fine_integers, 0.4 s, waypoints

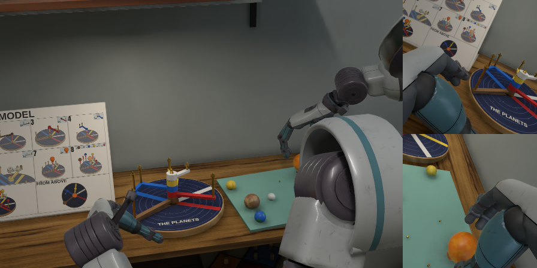R 698 10 89, 1 0 -100, 57 82 1, 68, tips 21 13 153, 34 102 155, 9 103 154. L 415 534 103, 47 -63 -62, -82 -57 -6, 119, tips 21 14 152, 30 -130 154, 6 -130 154. Base. Camera -573 572 757, 90 -18 -40, -20 -98 -2
69775,1041,8892,9444,29920,95,6843,2131,1347,15316,3365,10192,15490,892,10268,15434,41541,53417,10323,22305,-12131,11266,11900,2146,1355,15193,2993,-12960,15360,581,-13010,15448,0,0,0

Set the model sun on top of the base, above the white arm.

69880,1037,6637,9435,29913,107,6864,2133,1310,15317,3374,10255,15488,892,10320,15460,41575,53399,10324,22305,-12131,11264,11900,2133,1349,15194,2994,-12955,15362,580,-13005,15449,5,-2,-1
